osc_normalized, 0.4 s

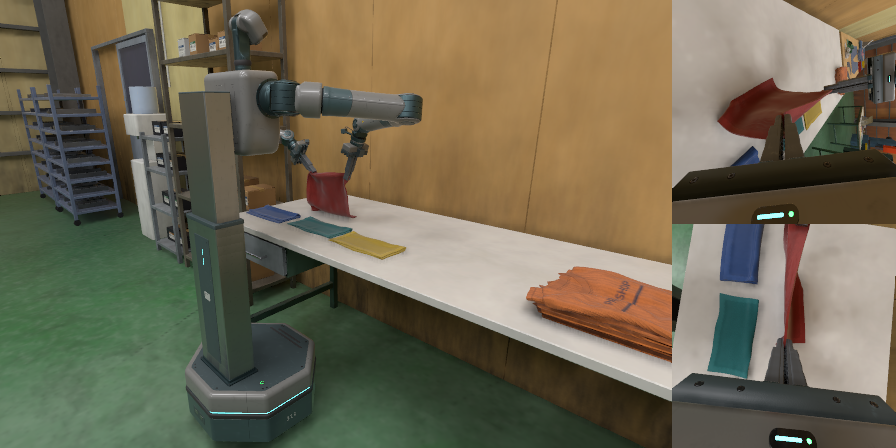R 514 -94 1016, -2 34 -94, 100 0 -2, 3. L 515 151 1013, -1 -80 -60, -10 -60 80, 4. Base. Camera -791 -1391 1356, 66 69 -30, 72 -69 -1

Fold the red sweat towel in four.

[-0.236, 0.002, -0.205, -0.003, 0.111, 0.015, 1.00, -0.241, 0.000, -0.206, -0.004, 0.050, -0.034, 1.00, 0.000, 0.000, 0.000]
